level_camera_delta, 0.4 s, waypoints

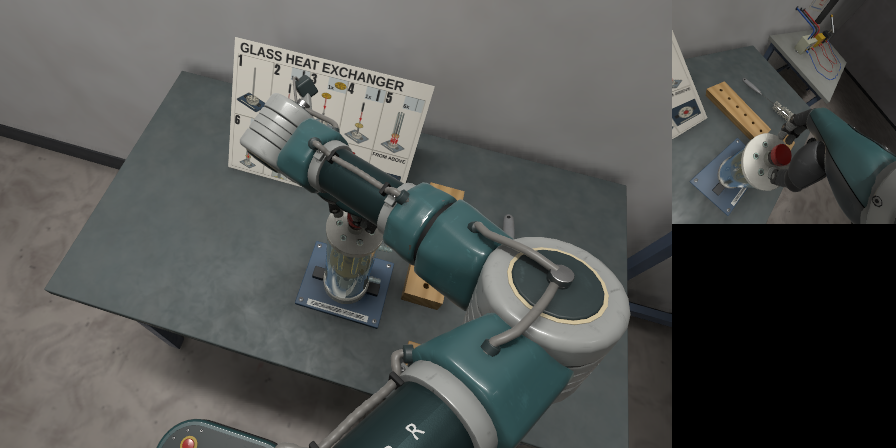R 60 601 329, 0 100 0, 100 0 -5, 44, tips 15 17 125, 24 76 125, 6 76 126, -10 39 65, -21 39 59. Base. Camera 918, 4 89 46, 100 -4 0

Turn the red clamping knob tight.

R499500498500412500501t500500500i500500500m500500500r500501501l500500501 B500500500
